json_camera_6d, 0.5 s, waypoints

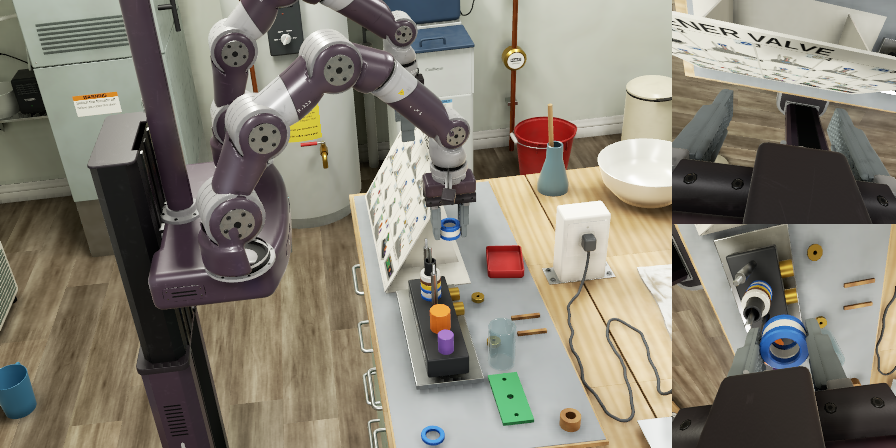R 224 12 1617, 9 83 55, 99 -11 1, 41. L 154 -220 1835, 9 84 54, 7 53 -84, 94. Base. Camera 1131, -9 -84 -54
{"right": {"position": [0.224, 0.012, 1.617], "rotation": [-0.066, -0.543, 0.837, 0.994, -0.111, 0.007], "gripper": 0.041}, "left": {"position": [0.154, -0.220, 1.835], "rotation": [0.993, -0.119, 0.010, 0.073, 0.534, -0.842], "gripper": 0.094}, "base": [0.000, 0.000, 0.000]}

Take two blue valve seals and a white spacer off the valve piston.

{"right": {"position": [0.310, 0.090, 1.670], "rotation": [-0.070, -0.540, 0.839, 0.993, -0.115, 0.009], "gripper": 0.036}, "left": {"position": [0.155, -0.220, 1.836], "rotation": [0.993, -0.116, 0.013, 0.073, 0.533, -0.843], "gripper": 0.094}, "base": [0.000, 0.000, 0.000]}
